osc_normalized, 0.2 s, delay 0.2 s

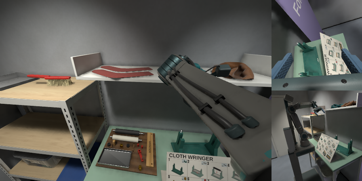R 334 -80 596, 16 -75 -64, -96 4 -28, 102. Base. Camera 15 161 806, 90 10 -42, 11 -99 0

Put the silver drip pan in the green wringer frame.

[0.067, 0.262, -0.264, 0.419, -0.039, 0.139, -0.40, 0.000, 0.000, 0.000]
